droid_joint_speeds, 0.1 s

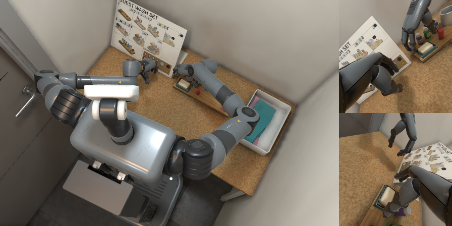R joints 54 35 -75 81 89 -40 -38, 554 -2 98, -1 0 -100, 13 99 0, 95, tips 17 -9 123, 29 102 125, 6 103 125, -18 103 121. L joints 17 57 -57 116 11 -54 63, 497 162 129, -1 0 -100, -98 19 1, 36, tips 17 -20 124, 26 -73 125, 6 -73 125, -15 -73 121. Torso joints 815. Base. Camera -107 -219 1408, 33 15 -93, 42 -91 0

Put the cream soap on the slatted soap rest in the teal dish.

[-0.03, 0.38, -0.08, 0.65, -0.48, 0.16, 0.84, 0.00, 0.000, 0.000, 0.000, 0.000, 0.000, 0.000, 0.000, 0.000, 0.000, 0.000, 0.000, 0.000, -0.05, 0.05, 0.02, 0.07, -0.01, 0.00, 0.01, 0.40, 0.000, 0.062, 0.000, 0.000, -0.056, 0.000, 0.000, -0.054, 0.000, 0.000, -0.053, 0.000, 0.000, 0.000, 0.000, 0.00]
